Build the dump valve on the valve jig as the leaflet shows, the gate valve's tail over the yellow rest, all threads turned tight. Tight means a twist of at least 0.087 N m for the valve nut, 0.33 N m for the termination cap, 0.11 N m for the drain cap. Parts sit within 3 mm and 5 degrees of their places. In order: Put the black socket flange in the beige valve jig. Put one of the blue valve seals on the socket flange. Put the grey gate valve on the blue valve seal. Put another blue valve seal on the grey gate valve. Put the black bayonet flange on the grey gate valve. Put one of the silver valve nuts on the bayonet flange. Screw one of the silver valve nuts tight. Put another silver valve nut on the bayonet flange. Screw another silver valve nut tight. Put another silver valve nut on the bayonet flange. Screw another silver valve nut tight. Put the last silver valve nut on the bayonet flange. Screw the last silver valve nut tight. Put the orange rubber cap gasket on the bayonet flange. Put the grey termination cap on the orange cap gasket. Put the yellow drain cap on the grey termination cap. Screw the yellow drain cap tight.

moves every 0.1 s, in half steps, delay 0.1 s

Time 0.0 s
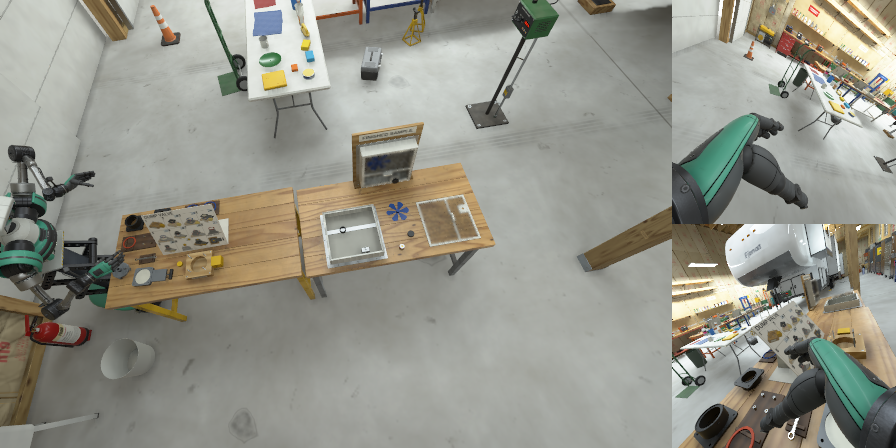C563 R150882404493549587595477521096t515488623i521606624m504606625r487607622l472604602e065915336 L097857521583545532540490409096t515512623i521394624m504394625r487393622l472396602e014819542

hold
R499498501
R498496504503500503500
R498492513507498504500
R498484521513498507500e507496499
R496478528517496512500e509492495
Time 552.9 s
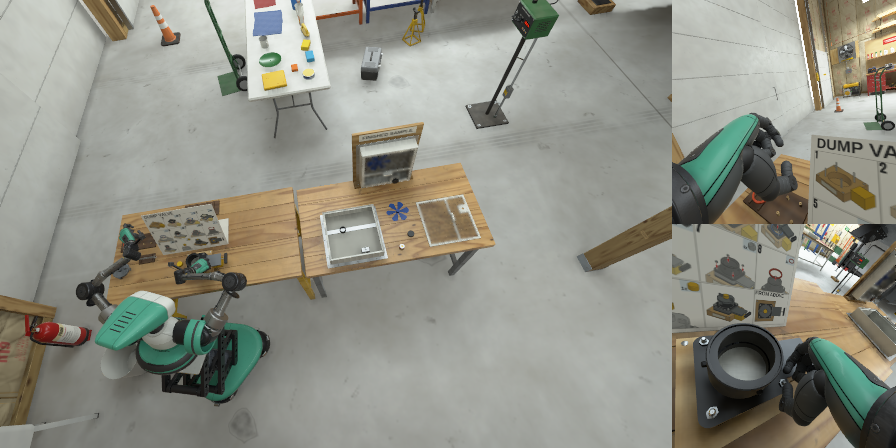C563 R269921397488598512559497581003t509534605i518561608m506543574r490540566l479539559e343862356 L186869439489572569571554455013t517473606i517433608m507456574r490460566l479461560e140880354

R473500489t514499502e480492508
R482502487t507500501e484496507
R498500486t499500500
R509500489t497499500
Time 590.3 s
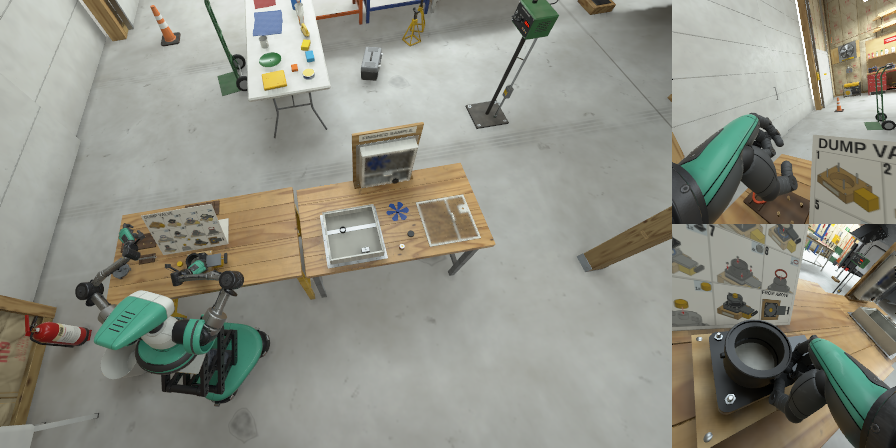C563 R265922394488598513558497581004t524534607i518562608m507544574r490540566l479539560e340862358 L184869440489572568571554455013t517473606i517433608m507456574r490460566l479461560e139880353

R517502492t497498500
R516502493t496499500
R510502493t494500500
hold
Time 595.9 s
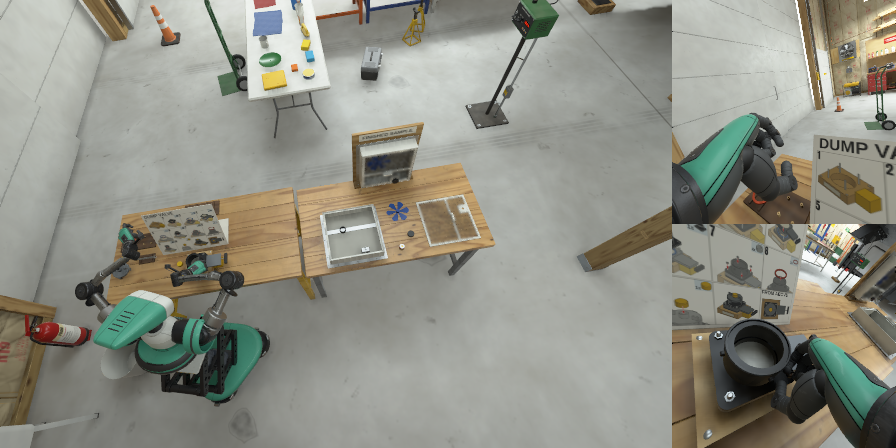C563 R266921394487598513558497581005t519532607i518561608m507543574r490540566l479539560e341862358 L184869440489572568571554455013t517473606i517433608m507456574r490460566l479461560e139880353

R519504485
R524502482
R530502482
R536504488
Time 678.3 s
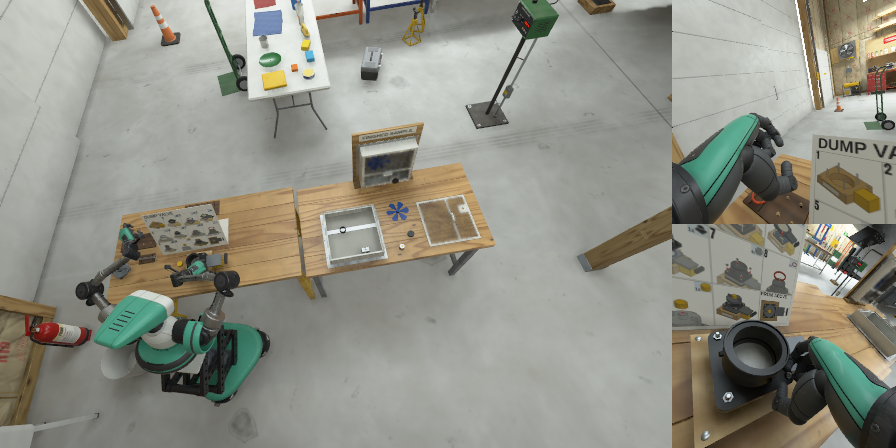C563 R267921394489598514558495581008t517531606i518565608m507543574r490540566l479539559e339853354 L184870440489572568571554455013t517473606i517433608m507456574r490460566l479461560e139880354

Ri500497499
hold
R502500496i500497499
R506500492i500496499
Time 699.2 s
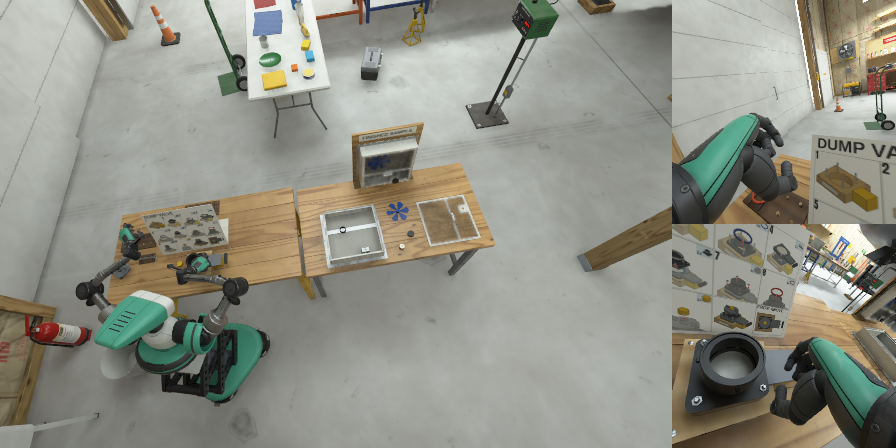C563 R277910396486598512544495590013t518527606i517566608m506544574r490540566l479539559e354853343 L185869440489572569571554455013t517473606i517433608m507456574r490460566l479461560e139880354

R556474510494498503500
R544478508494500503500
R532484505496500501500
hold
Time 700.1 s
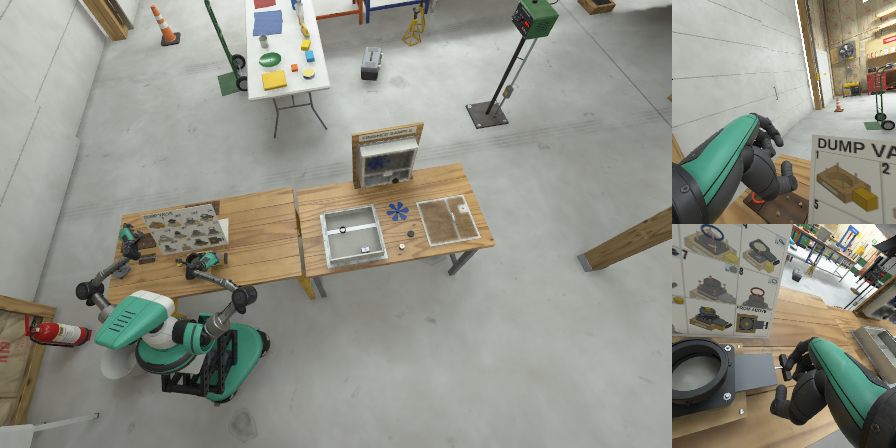C563 R287905398485599507543500590013t518527606i517566608m506544574r490540566l479539559e362856336 L185869440489572569571554455013t517473606i517433608m507456574r490460566l479461560e139880354

R476490556500486500500t500506498i501494497m500500498r500500498l500500499
R465486580503476500500t500502500i500499500m501500500r500500499l500500501e469496535
R457482597503460500500t500503499i501496499m500500499r500500499l500500499e464500540
R451484602504446499500t500499501i500501501m500500501r500500501l500500501e466514543
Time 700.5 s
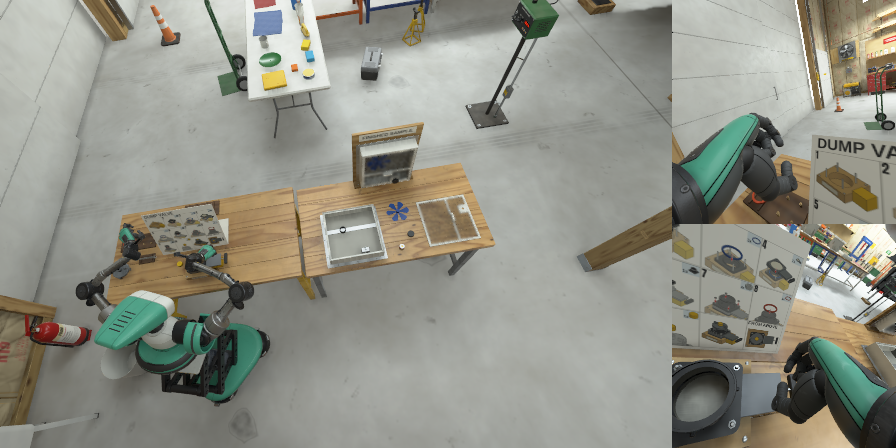C563 R281903411484599505531500595007t518531605i518563607m506543573r490540565l479539559e357855341 L185869440489572569571554455013t517473606i517433608m507456574r490460566l479461560e139880354

R452488592506432500500t500501500i500498500e474524539
R456492578507422502500t500499501i499502501m500500501
R462496558507418504500
R466506540507418504500
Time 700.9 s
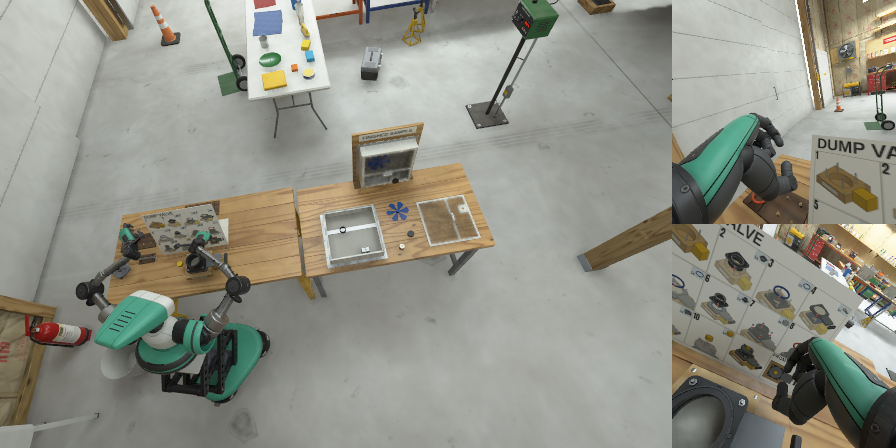C563 R271901429483599499481498598007t518531606i518563607m506543574r490540566l479539560e351859350 L185869440489572569571554455013t517473606i517433608m507456574r490460566l479461560e139880354

R471512522507418504500
R474518505506418506500
R479528481504420504500e485552522
R485538461504424504500e494546511
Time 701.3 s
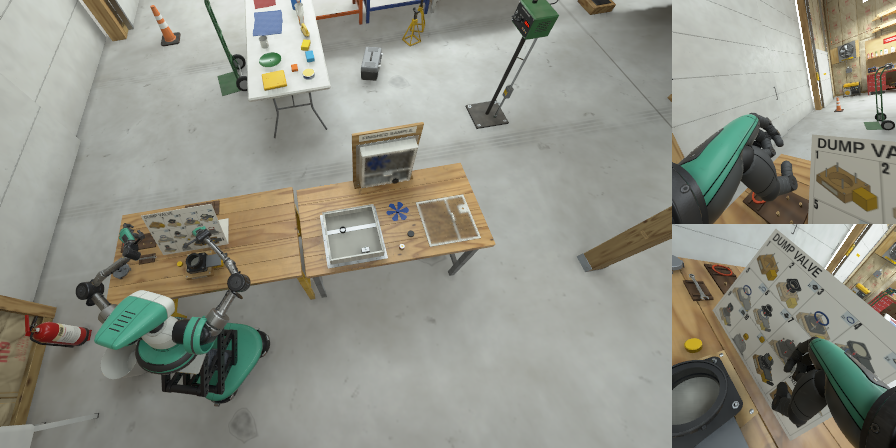C563 R265904432484598492430494571008t518531606i518564608m506543574r490540566l479539560e347871357 L185869440489572568571554455013t517473606i517433608m507456574r490460566l479461560e139880354

R491544445504438504500
R499544438501452504500
R503536445500470503500
R502522462499484501500
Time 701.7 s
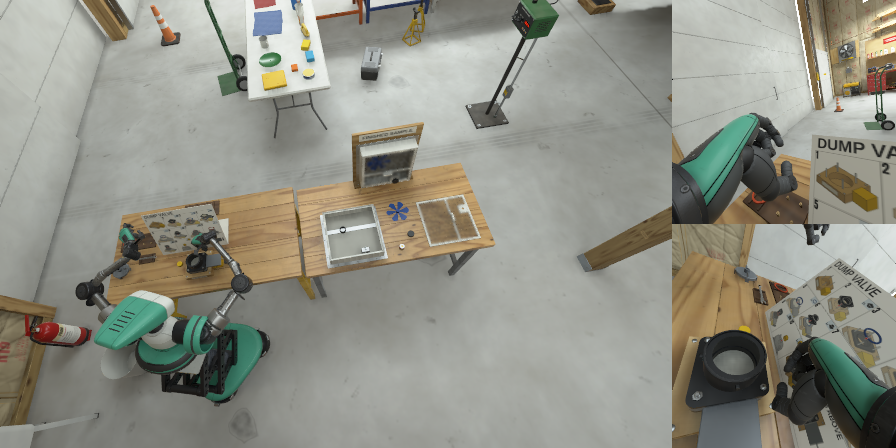C563 R264913419486598487407491535008t518531606i518564608m506543574r490540566l479539560e349881357 L185869440489572569571554455013t517473606i517433608m507456574r490460566l479461560e139880354

R500512480
hold
hold
hold
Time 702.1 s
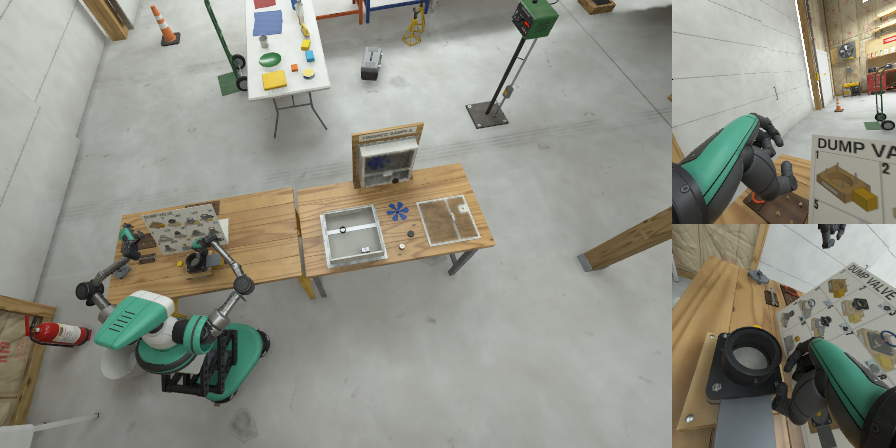C563 R264915417486598486406491533008t518531606i518564608m506543574r490540566l479539560e350882356 L185869440489572569571554455013t517473606i517433608m507456574r490460566l479461560e139880354

R500504500
R501508501
R501514501
R501516501
R500514500
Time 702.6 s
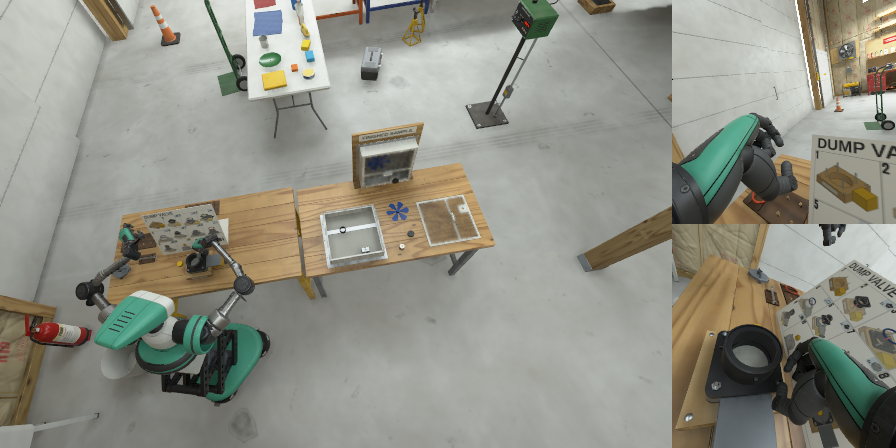C563 R264917417486598486406491533008t518531606i518564608m506543574r490540566l479539560e350883357 L185869440489572569571554455013t517473606i517433608m507456574r490460566l479461560e139880354

R500512500
R500512500
R500512500
R500508500
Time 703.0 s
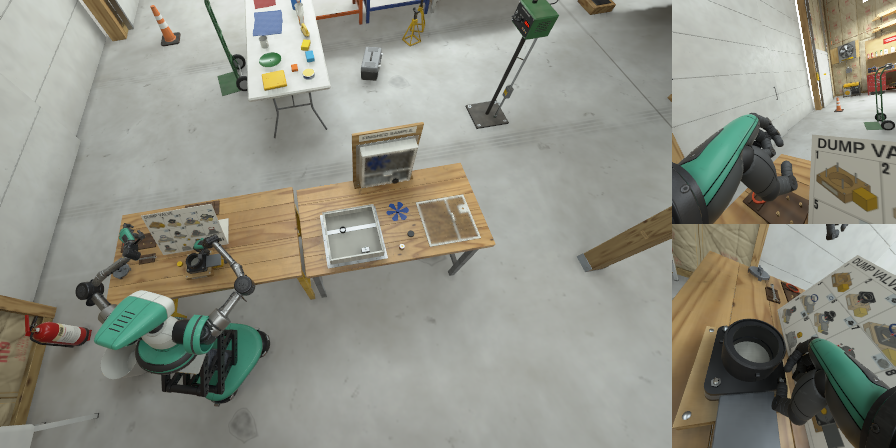C563 R264920417486598486406491533008t518531606i518564608m506543574r490540566l479539560e350884357 L185869440489572569571554455013t517473606i517433608m507456574r490460566l479461560e139880354

R500506500
hold
hold
Ri500499500
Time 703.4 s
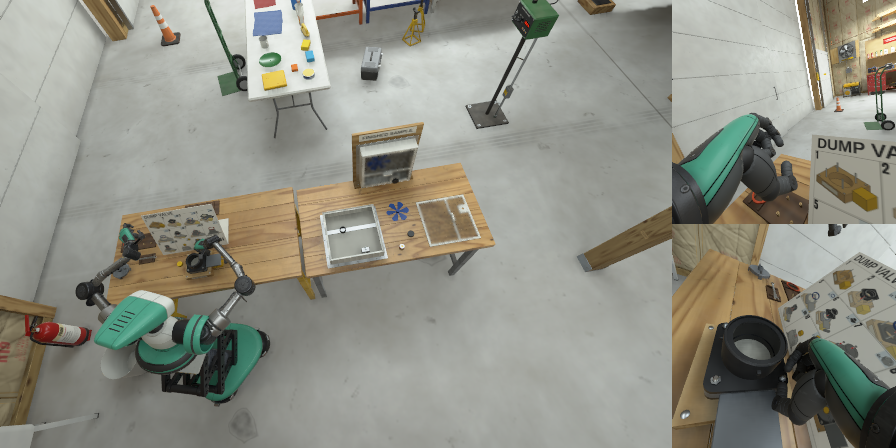C563 R264921418486598486406491533008t518531606i518563608m506543574r490540566l478539560e350885357 L185869440489572569571554455013t517473606i517433608m507456574r490460566l479461560e139880354

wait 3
R499500499501500499500t500503500i500497499
R497500497t500505500i501494499
Ri501495500
Ri500495500
R499500501t500497500i500495500
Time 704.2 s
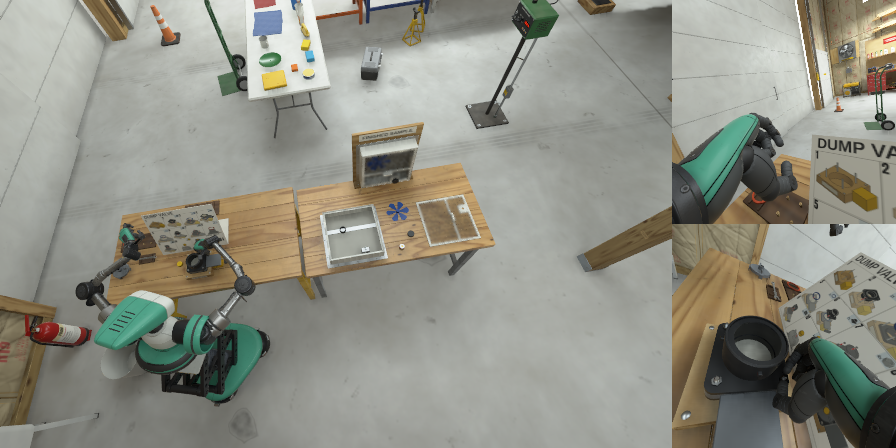C563 R264921417487598487406492533002t518534606i519559608m506543574r490540566l478539560e350885356 L185869440489572569571554455013t517473606i517433608m507456574r490460566l479461560e139880354

Ri500495500
Ri501495500
Rt500502499i500498498
Rt501510496i502492495m500500498r500500498l501500498
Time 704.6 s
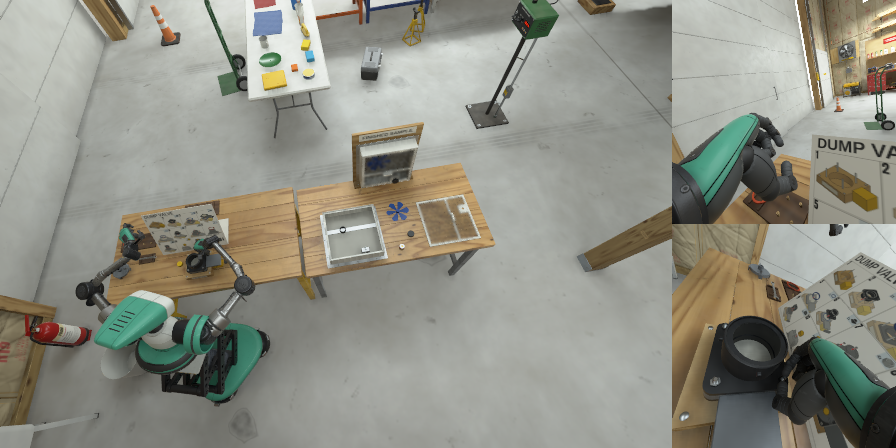C563 R263921418487598487406492533002t518532606i519554608m506543574r490540566l478539560e349885357 L185869440489572569571554455013t517473606i517433608m507456574r490460566l479461560e139880354

Rt502517493i503487491m500500497r500500497
Rt502517491i503485490m500500497l501500497
R500500497t502517491i502484489m500500497r500500497
Rm500500497r500500497l501500497
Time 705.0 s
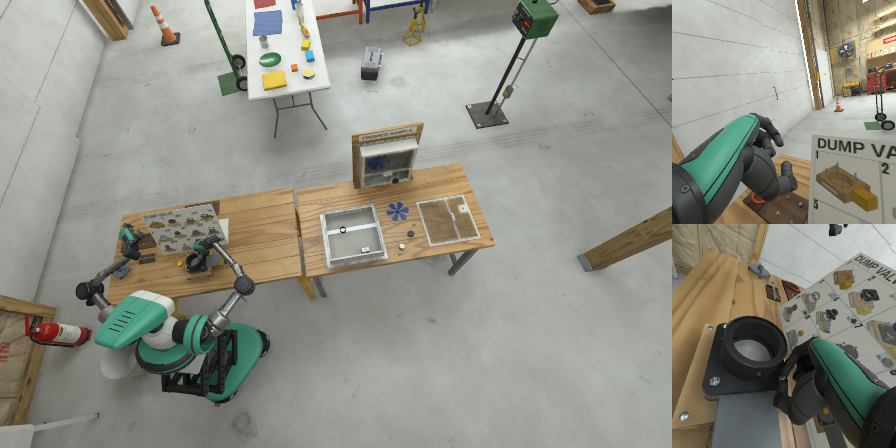C563 R264921418487598487406492533000t517534606i519554608m506544572r490540564l479539558e349885357 L185869440489572569571554455013t517473606i517433608m507456574r490460566l479461560e139880354

Ri504483488m500500497
Rm500500497r500500497l500500498
Rm500500497l500500498
R500502500500502500500
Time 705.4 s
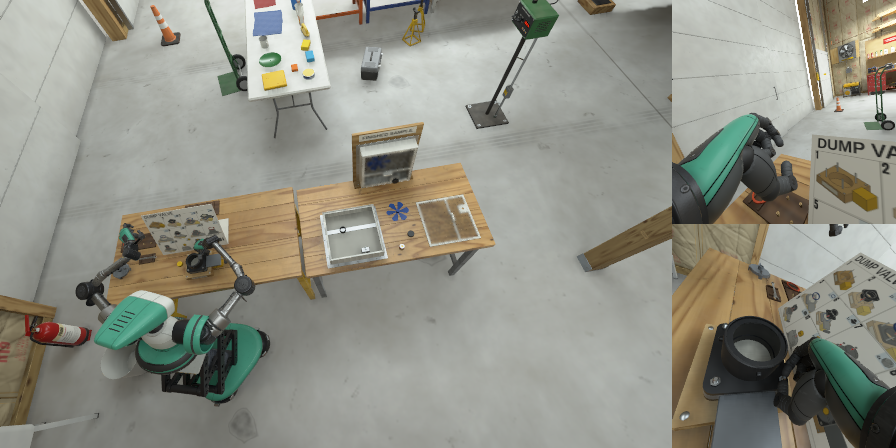C563 R264921417487598487406492533000t517534607i519554608m507544568r490540561l479539555e349885357 L185869440489572569571554455013t517473606i517433608m507456574r490460566l479461560e139880354

R501502499500512500500t503517490m500500497r500501497l500501498
R501502499500522500500e516486488
R501502499500526500500
R501502499500528500500m500501498r499501499l500501499
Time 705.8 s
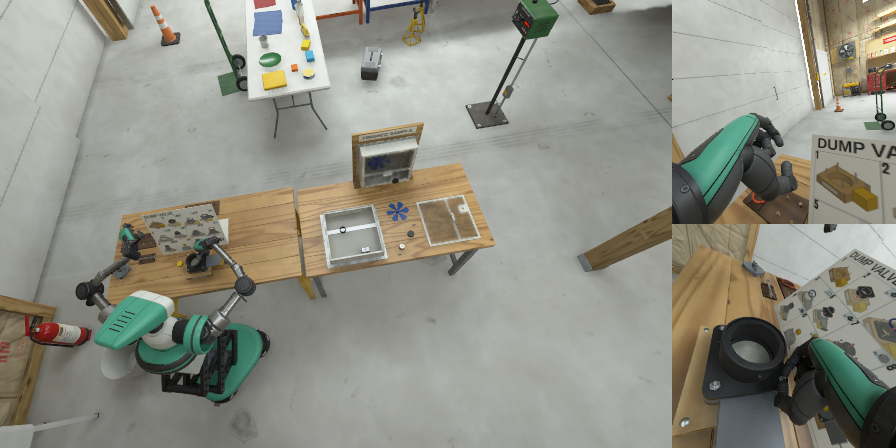C563 R264921417486598488409492540000t517534607i519554609m507544565r490541558l479540553e351884355 L185869440489572569571554455013t517473606i517433608m507456574r490460566l479461560e139880354

R501502499500528500500
R501500499500528500500
R501500499500528500500r500502499l500501499
R501500499500526500500
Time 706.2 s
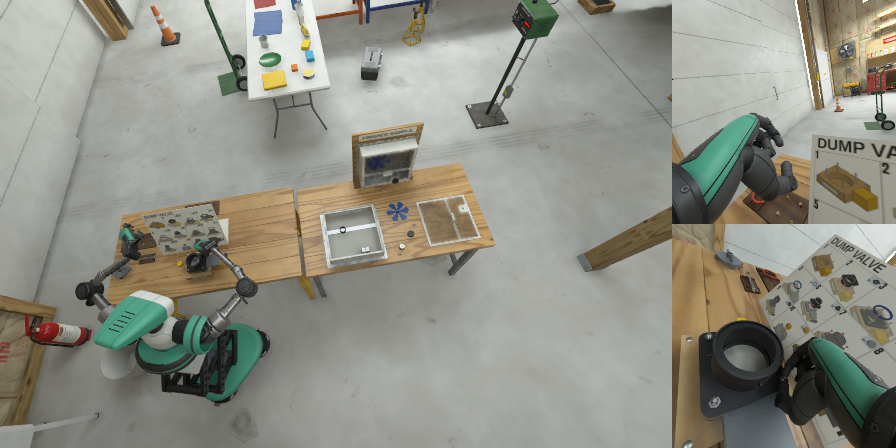C563 R264921418484598491418492557000t516534607i519554609m507545563r490541557l478541552e354881353 L185869440489572569571554455013t517473606i517433608m507456574r490460566l479461560e139880353

R501500499500518500500
hold
hold
hold
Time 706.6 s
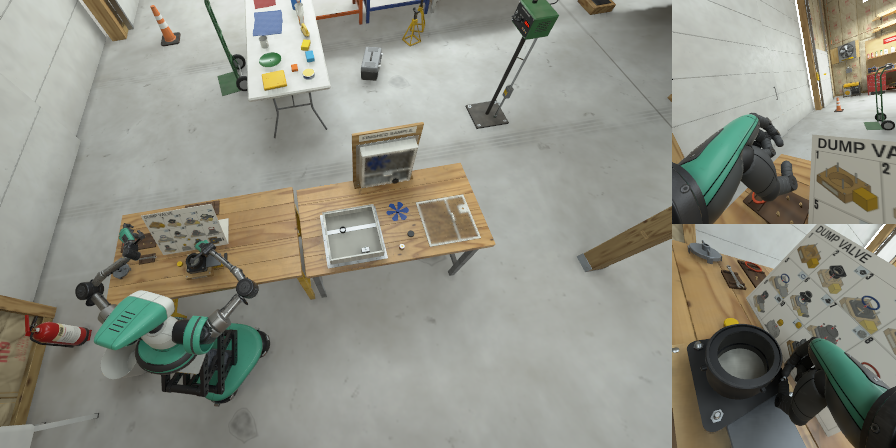C563 R264921418483598493426492567000t516534607i519554609m507545563r490543556l478542551e356879351 L185869440489572569571554455013t517473606i517433608m507456574r490460566l479461560e139880353

Rt502509495i502491494
Rt500499500i500499500
Ri500501500
Rt500498500i500502500
R501500499t500497501i500503500
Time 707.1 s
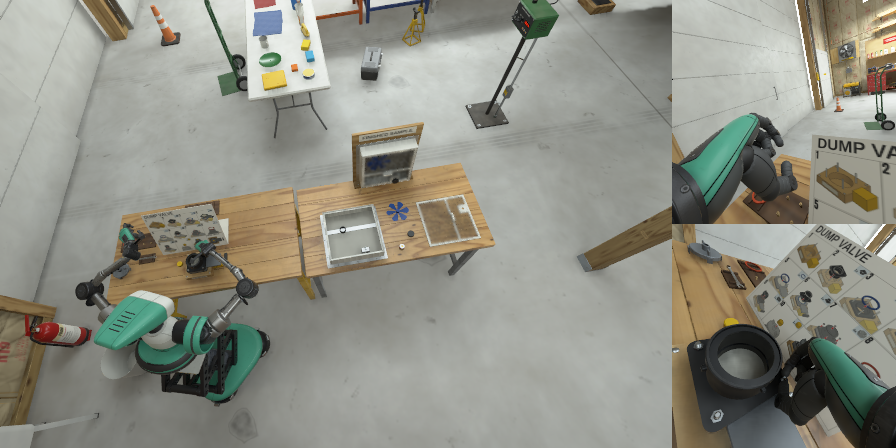C563 R264921418483598493426492567001t516534606i519555609m507545563r490543556l478542551e356879351 L185869440489572569571554455013t517473606i517433608m507456574r490460566l479461560e139880353

Rt500497500i499503500
Rt501495500i499508499m500499505r500498504l501498503
Rt501496501m500499506r500499505l501497505
Rt502498500i500505499m500500506r500499505l501498506
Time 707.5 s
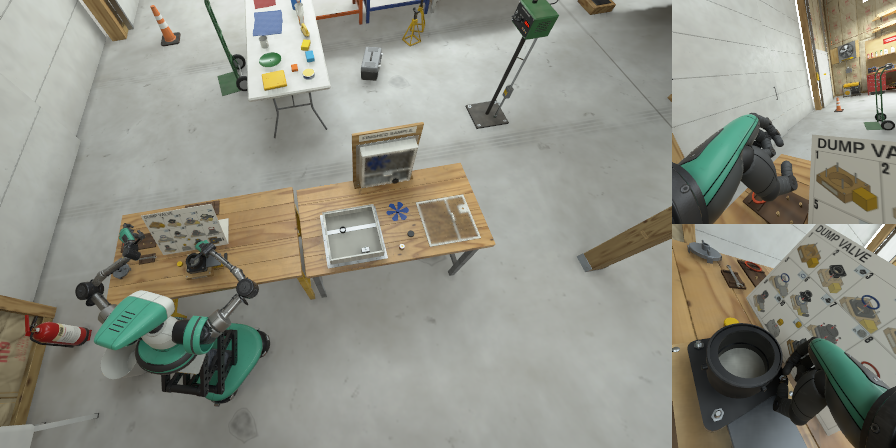C563 R264921417483598493426492567008t516530606i518561608m507544565r490542558l478541552e356879351 L185869440489572569571554455013t517473606i517433608m507456574r490460566l479461560e139880353

Rt501501500i500501500m500500506r500499506l501499505
Rt501502500m500500505l501500504
Rt500502500m500500504r500499504
hold
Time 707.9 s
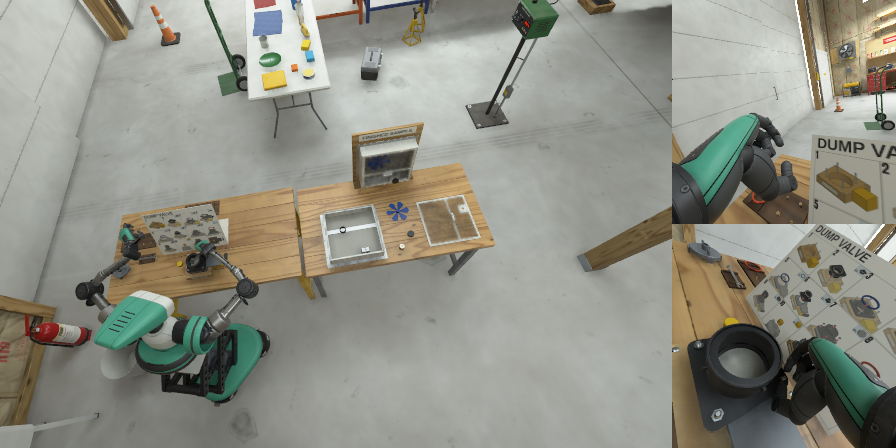C563 R264921417483598493426492567009t517530607i518564608m507544572r490540565l478539559e356879351 L185869440489572569571554455013t517473606i517433608m507456574r490460566l479461560e139880353

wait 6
Ri500499500
R499500499500498500500t500504500i500495500
R500500500499496501500
R499500501t500504500i500494500
Ri501494500
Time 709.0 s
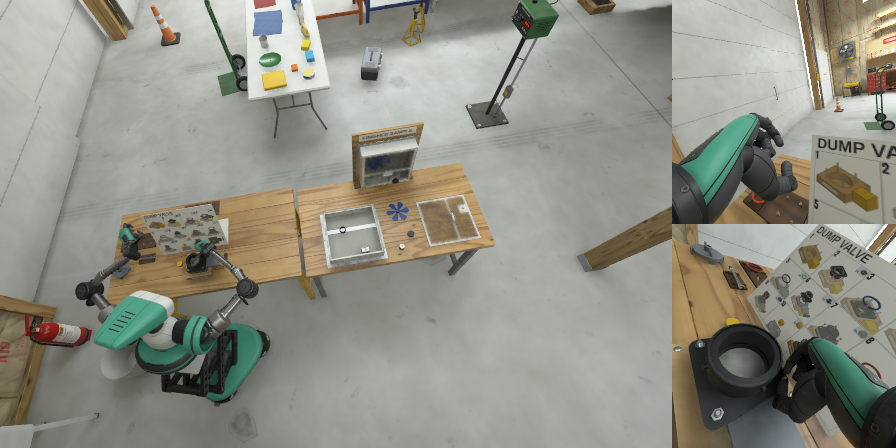C563 R264921417482598492425492566003t517534607i518560609m507544574r490540566l479539559e356880351 L185869440489572569571554455013t517473606i517433608m507456574r490460566l479461560e139879353

Rt500502500i501494500m499500501
Rt500497499i501494499
Rt500501498i500497498
Rt501508495i501492494m500500498r500500498l500500498
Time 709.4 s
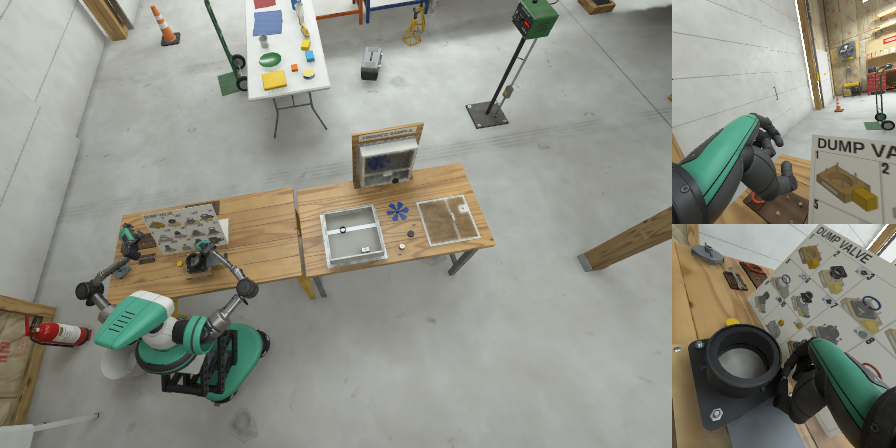C563 R264921418482598492425492566001t517533606i519554609m506544574r490540566l479539559e355880352 L185869440489572569571554455013t517473606i517433608m507456574r490460566l479461560e139880353

Rt502515493i503487491m500500497r500500497
R501500499t503518491i504484489l501500497
Rm500500497r500500497
Ri504483487m500500497r500500497l501501498
Rm500500497l500500498
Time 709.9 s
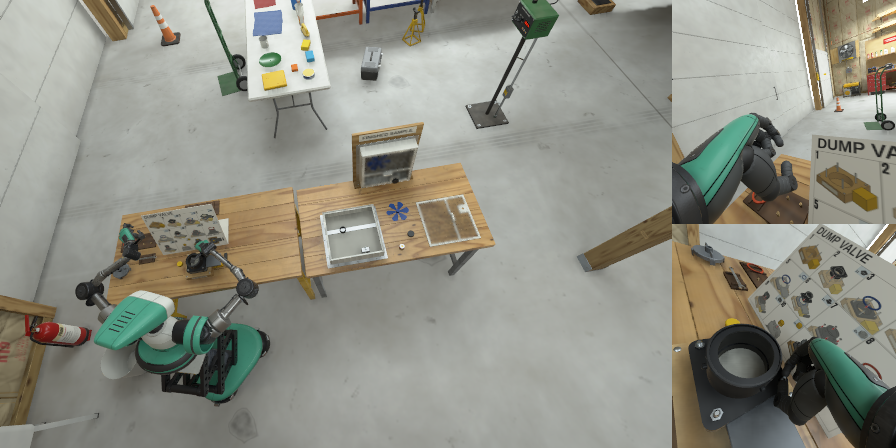C563 R264921418482598492425492566000t517534606i519555609m506544571r490540563l479539557e355880352 L185869440489572569571554455013t517473606i517433608m507456574r490460566l479461560e139879353

Rm500500497r500500497l500500498
hold
Rt502517490m500500497r500500497l500501498
R499502499500502500500
R499502499501512501500m500500497r500501498l500501498e504486496
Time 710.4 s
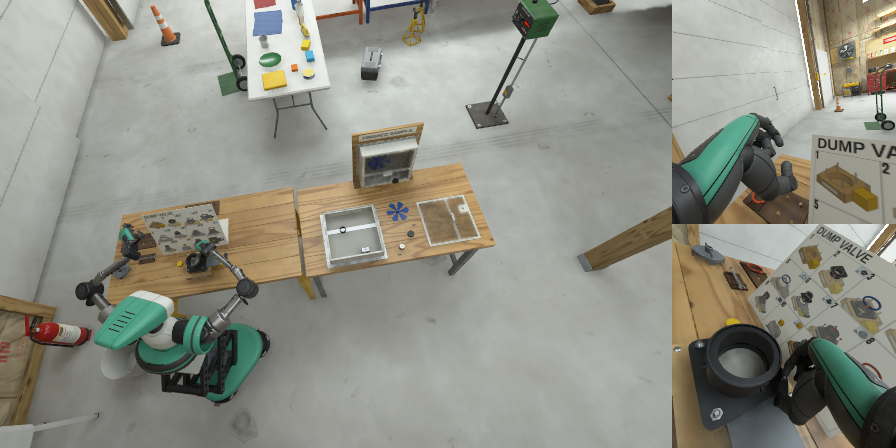C563 R264921418482598492425492566000t517534606i519555609m506544566r491540559l479540553e355880352 L185869440489572569571554455013t517473606i517433608m507456574r490460566l479461560e139880353

R500500497501522501500
R501502499500526500500
R501502499499528499500i504482487m500501498r499501499l500501499
R500502500500528500500
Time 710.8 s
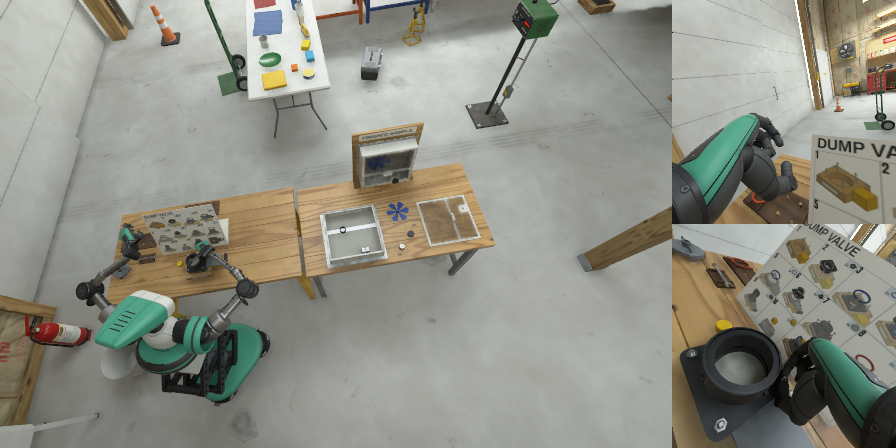C563 R264921417481598495437491577000t516535606i519555609m506544564r490541557l479541552e357876350 L185869439489572569571554455013t517473606i517433608m507456574r490460566l479461560e139880354

R500502500500526500500
R500502500500518500500r500502499
hold
hold
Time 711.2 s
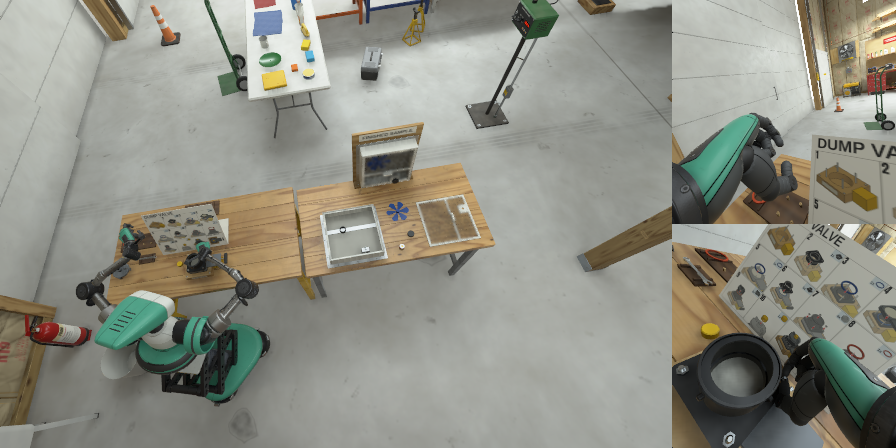C563 R264921417480598498447491585001t515535606i519555609m506545562r490542556l478542551e357874350 L185869439489572569571554455013t517473606i517433608m507456574r490460566l479461560e139880354

hold
R500500500
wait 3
Rt503511495i502488493
Rt500502499i500498499
R500502500t500499500i500501500
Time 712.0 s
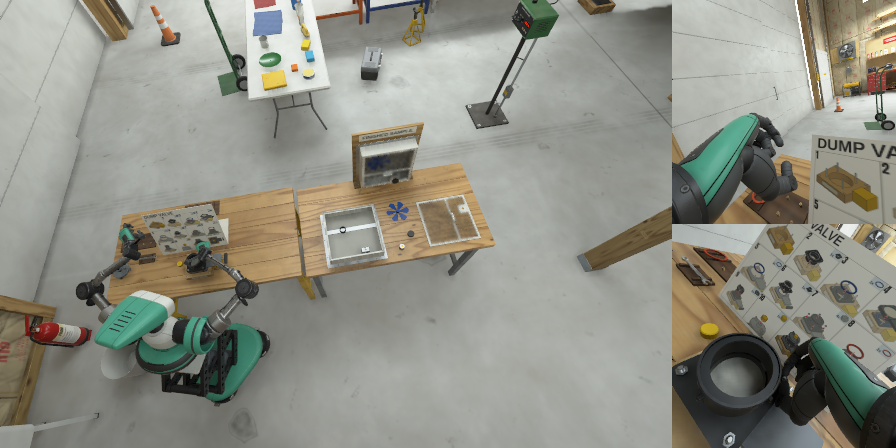C563 R264921418481598498448491585001t516534607i520555610m506545562r490543556l478542551e357874350 L185869440489572569571554455013t517473606i517433608m507456574r490460566l479461560e139880354

R499502499t499498500i498502500
Rt500497500i499503500
Rt500497500i499503500
Rt500494501i499508499m500499503r500499503l501499502
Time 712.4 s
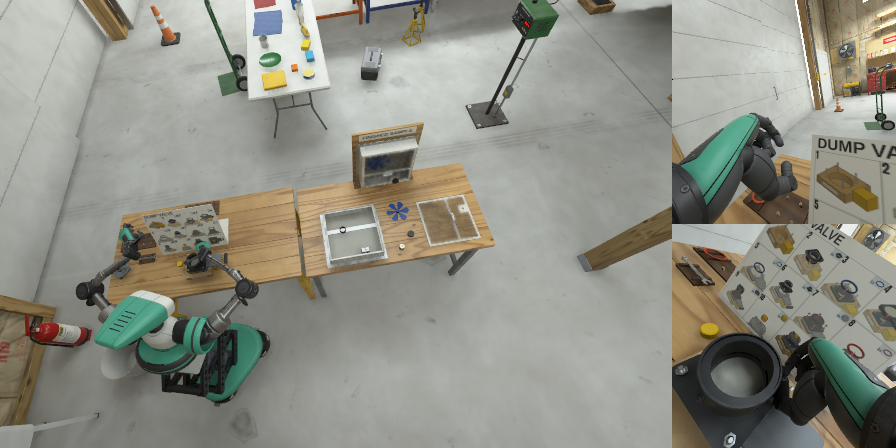C563 R264921417481598498448491585004t515532606i518557610m506545562r490543556l478542551e357874350 L185869440489572569571554455013t517473606i517433608m507456574r490460566l479461560e139880354

Rt502495502m500498507r500499505l501499504
Rt502498500i499504499m500499508r500499505l501499504
Rt502501500i500501499m500499507r500499505l500499505
Rt501503499m500500505r500499505l501499504
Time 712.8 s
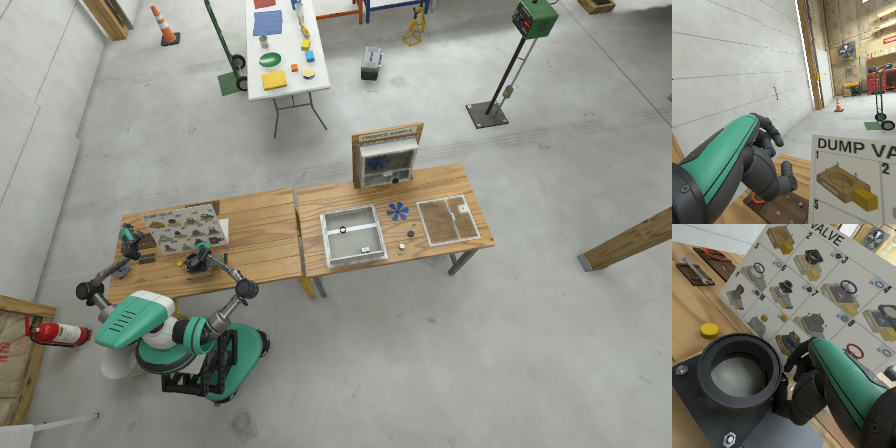C563 R264921417481598498448491585011t516528607i517564609m506543569r490542561l478541555e357874350 L185869439489572569571554455013t517473606i517433608m507456574r490460566l479461560e139880354

Rt501502500r500499504l501499504
Rm500501502
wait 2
Rr500500501
hold
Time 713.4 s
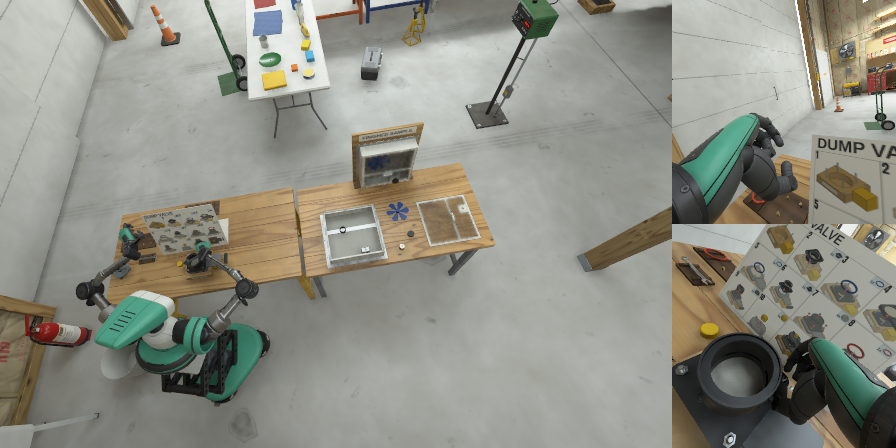C563 R264921417481598498448491585008t518531606i518564608m506544574r491540566l479539560e357874350 L185869440489572569571554455013t517473606i517433608m507456574r490460566l479461560e139880354

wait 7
R500494500
R500486500
R500474500
R499464499
